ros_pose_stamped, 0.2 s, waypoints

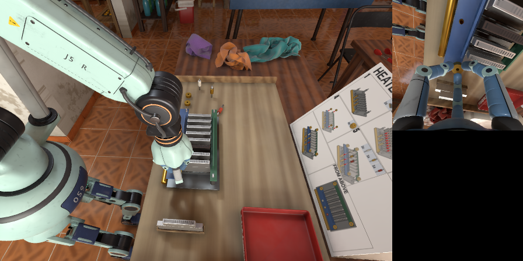R 407 -3 93, 1 -1 -100, 98 -22 1, 18, tips 0 -17 146, 15 9 146, -15 9 147. Base. Camera 488 -250 566, -6 63 -77, 100 5 -3
pose: {position: {x: 0.4071, y: -0.0031, z: 0.0927}, orientation: {x: 0.780, y: 0.626, z: 0.000, w: 0.004}}
gripper: {position: 0.0185}
thumb: {thumb_x: 0.0000, thumb_y: -0.0173, thumb_z: 0.1461}
index: {index_x: 0.0149, index_y: 0.0085, index_z: 0.1461}
middle: {middle_x: -0.0149, middle_y: 0.0088, middle_z: 0.1466}
base: {forward: 0.0000, left: 0.0000, turn_left: 0.000}

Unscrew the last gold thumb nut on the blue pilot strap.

pose: {position: {x: 0.4073, y: -0.0032, z: 0.0928}, orientation: {x: 0.598, y: 0.801, z: 0.001, w: 0.004}}
gripper: {position: 0.0035}
thumb: {thumb_x: 0.0000, thumb_y: -0.0094, thumb_z: 0.1427}
index: {index_x: 0.0044, index_y: 0.0022, index_z: 0.1407}
middle: {middle_x: -0.0027, middle_y: 0.0016, middle_z: 0.1405}
base: {forward: 0.0000, left: 0.0001, turn_left: 0.000}
